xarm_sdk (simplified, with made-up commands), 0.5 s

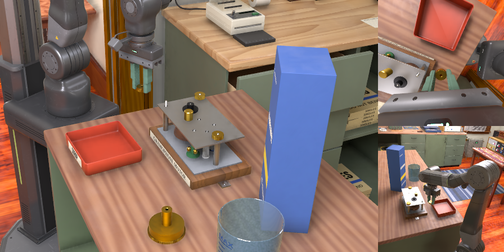R 443 -64 146, 1 0 -100, -100 -5 -1, 27. Base. Camera 1363 -1047 850, -52 68 -52, 78 63 3
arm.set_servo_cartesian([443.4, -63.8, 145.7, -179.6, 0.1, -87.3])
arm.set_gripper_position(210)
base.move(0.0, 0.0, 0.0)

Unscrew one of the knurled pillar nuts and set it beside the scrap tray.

arm.set_servo_cartesian([411.5, -70.7, 65.6, -180.0, 0.0, -148.2])
arm.set_gripper_position(0)
base.move(0.1, 0.0, 0.0)
